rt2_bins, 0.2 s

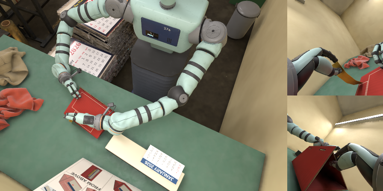R 505 -247 79, 44 80 -40, 33 27 90, 0, tips 14 34 104, 17 45 105, 3 42 103. L 613 -189 135, 5 -78 -63, -43 55 -71, 24, tips 12 -27 105, 18 -63 104, 9 -66 105. Base. Camera 749 175 904, -41 -15 -90, -40 92 2

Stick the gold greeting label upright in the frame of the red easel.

0 128 125 128 129 130 128 253 128 128 128 128 128 128 128 128 128 128 127 125 132 128 128 178 128 128 128 128 128 128 128 128 128 128 128 128
